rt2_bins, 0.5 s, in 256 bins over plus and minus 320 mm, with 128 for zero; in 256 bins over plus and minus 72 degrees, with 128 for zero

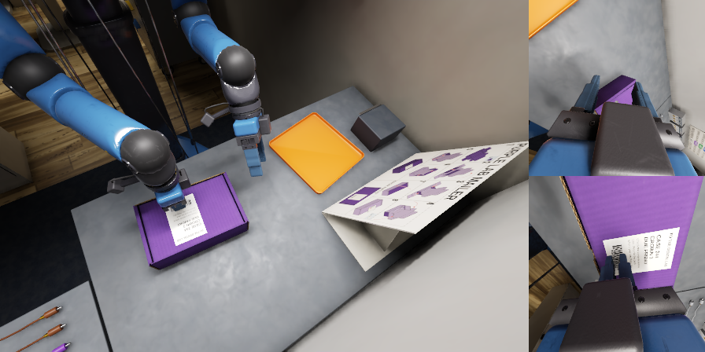R 484 -34 92, 2 0 -100, 100 -9 2, 12. L 517 174 160, 57 -5 -82, 66 -57 49, 60. Base. Camera 764 -6 678, -36 30 -88, 52 85 8

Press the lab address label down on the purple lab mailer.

0 123 89 144 127 119 128 109 128 128 128 128 128 128 92 128 128 128
